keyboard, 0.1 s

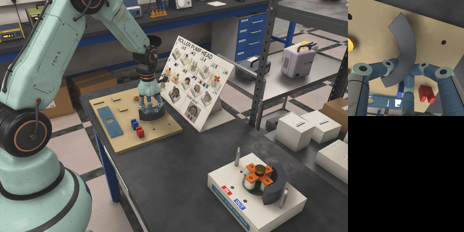R -116 626 936, 0 100 0, 22 0 -98, 16, tips 0 -21 146, 7 11 142, -8 11 141. Base. Camera 691, -2 58 82, 100 3 0

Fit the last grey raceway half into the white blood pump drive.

> d1 r6 s1 x4 index 2 -1 2 middle -2 -1 2
